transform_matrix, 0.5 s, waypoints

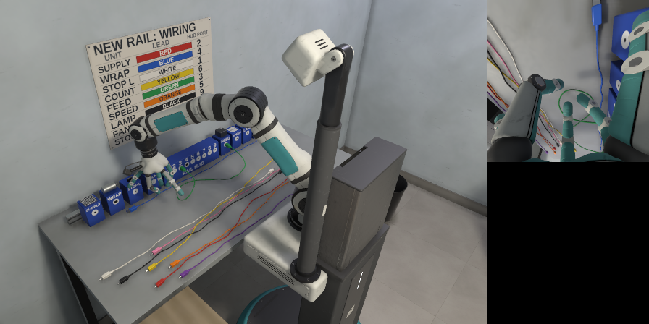R 567 238 98, -11 -9 -99, 40 -92 4, 33, tips 0 -25 147, 115 -38 127, 14 20 147, -15 20 147, -113 -37 129. Base. Camera -408 812 969, 57 -60 -57, -72 -69 1
matrix: 0.911 0.395 -0.114 0.567 0.386 -0.918 -0.093 0.238 -0.142 0.041 -0.989 0.098; gripper: 0.033; thumb: 0.000 -0.025 0.147; index: 0.115 -0.038 0.127; middle: 0.014 0.020 0.147; ring: -0.015 0.020 0.147; little: -0.113 -0.037 0.129
base: 0.000 0.000 0.000

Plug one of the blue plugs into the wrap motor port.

matrix: 0.899 0.398 -0.184 0.575 0.377 -0.916 -0.139 0.246 -0.223 0.055 -0.973 0.067; thumb: 0.000 -0.024 0.147; index: 0.114 -0.036 0.129; middle: 0.014 0.019 0.147; ring: -0.014 0.020 0.147
base: 0.000 0.000 0.002
